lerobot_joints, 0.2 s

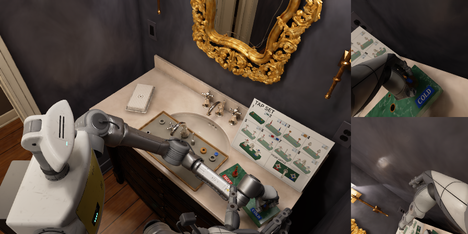R joints 60 33 -2 139 36 -101 122, 583 -146 688, 50 85 -13, 86 -51 -3, 104, tips 9 -10 133, 25 112 135, 7 113 135, -11 113 131. L joints 49 18 -47 67 14 -72 66, 792 131 73, -1 -1 -100, -96 -28 1, 35, tips 14 -25 134, 26 -77 135, 7 -77 135, -11 -43 65. Torso joints 920. Base. Camera 402 -435 1288, -1 67 -74, 100 0 -1
{"right_j1.pos": 60.2, "right_j2.pos": 32.9, "right_j3.pos": -2.0, "right_j4.pos": 139.1, "right_j5.pos": 36.2, "right_j6.pos": -100.9, "right_j7.pos": 121.8, "right_grip.pos": 100, "right_thumb_x.pos": 8.8, "right_thumb_y.pos": -10.0, "right_thumb_z.pos": 133.1, "right_index_x.pos": 24.9, "right_index_y.pos": 112.3, "right_index_z.pos": 134.9, "right_middle_x.pos": 6.5, "right_middle_y.pos": 112.7, "right_middle_z.pos": 135.3, "right_ring_x.pos": -11.4, "right_ring_y.pos": 113.1, "right_ring_z.pos": 131.3, "left_j1.pos": 48.5, "left_j2.pos": 18.1, "left_j3.pos": -46.7, "left_j4.pos": 66.8, "left_j5.pos": 14.3, "left_j6.pos": -72.2, "left_j7.pos": 65.9, "left_grip.pos": 34, "left_thumb_x.pos": 14.5, "left_thumb_y.pos": -25.5, "left_thumb_z.pos": 133.9, "left_index_x.pos": 25.8, "left_index_y.pos": -76.9, "left_index_z.pos": 135.3, "left_middle_x.pos": 6.9, "left_middle_y.pos": -76.7, "left_middle_z.pos": 134.8, "left_ring_x.pos": -10.7, "left_ring_y.pos": -43.2, "left_ring_z.pos": 64.8, "t1.pos": 919.7, "forward.pos": 0.0, "left.pos": 0.0, "turn_left.pos": 0.0}

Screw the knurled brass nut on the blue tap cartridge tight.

{"right_j1.pos": 60.2, "right_j2.pos": 32.9, "right_j3.pos": -2.0, "right_j4.pos": 139.1, "right_j5.pos": 36.2, "right_j6.pos": -100.9, "right_j7.pos": 121.8, "right_grip.pos": 100, "right_thumb_x.pos": 8.8, "right_thumb_y.pos": -9.9, "right_thumb_z.pos": 133.1, "right_index_x.pos": 24.9, "right_index_y.pos": 112.2, "right_index_z.pos": 134.9, "right_middle_x.pos": 6.5, "right_middle_y.pos": 112.7, "right_middle_z.pos": 135.4, "right_ring_x.pos": -11.4, "right_ring_y.pos": 113.0, "right_ring_z.pos": 131.4, "left_j1.pos": 52.8, "left_j2.pos": 8.9, "left_j3.pos": -43.5, "left_j4.pos": 53.1, "left_j5.pos": 5.8, "left_j6.pos": -84.8, "left_j7.pos": 87.5, "left_grip.pos": 28, "left_thumb_x.pos": 15.5, "left_thumb_y.pos": -29.5, "left_thumb_z.pos": 133.9, "left_index_x.pos": 25.8, "left_index_y.pos": -71.9, "left_index_z.pos": 135.3, "left_middle_x.pos": 6.9, "left_middle_y.pos": -72.8, "left_middle_z.pos": 134.8, "left_ring_x.pos": -10.7, "left_ring_y.pos": -43.3, "left_ring_z.pos": 71.2, "t1.pos": 919.7, "forward.pos": -0.2, "left.pos": -0.1, "turn_left.pos": 0.0}
